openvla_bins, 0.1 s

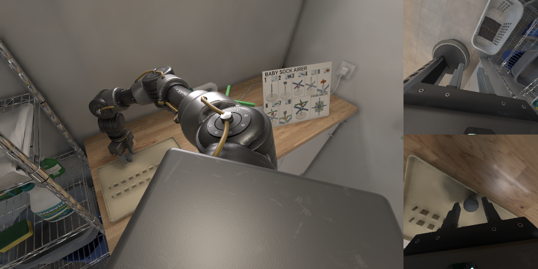R -336 98 846, 0 70 72, 23 -70 68, 50. L -361 542 310, 0 70 72, -70 -51 50, 32. Head -74 46. Camera 1625, 0 -70 -72

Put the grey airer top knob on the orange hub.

128 128 128 128 128 128 23 128 128 128 128 128 128 74 128 128
